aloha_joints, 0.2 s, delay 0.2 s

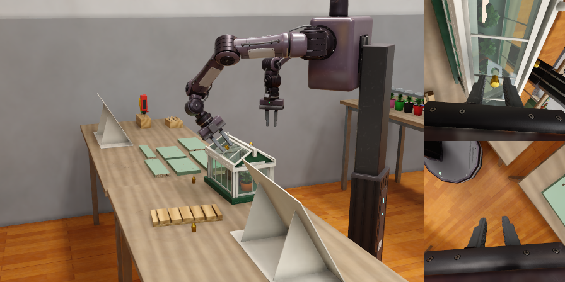R joints 94 45 -121 110 -63 -6 49, 416 -200 212, 0 0 -100, 97 24 0, 26. L joints 88 26 -131 64 -71 50 80, 429 219 197, -57 -25 -78, -49 -66 57, 30. Torso joints 922. Base. Camera -529 1904 732, 50 -83 -26, -86 -52 -1
[1.540, 0.458, -2.291, 1.123, -1.245, 0.871, 1.393, 0.28, 1.646, 0.783, -2.109, 1.913, -1.095, -0.110, 0.847, 0.24, 0.922, 0.000, 0.000, 0.000]

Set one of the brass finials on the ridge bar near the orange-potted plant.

[1.581, 0.426, -2.322, 1.076, -1.290, 0.931, 1.346, 0.28, 1.647, 0.783, -2.109, 1.913, -1.095, -0.110, 0.846, 0.24, 0.922, 0.000, 0.000, 0.000]
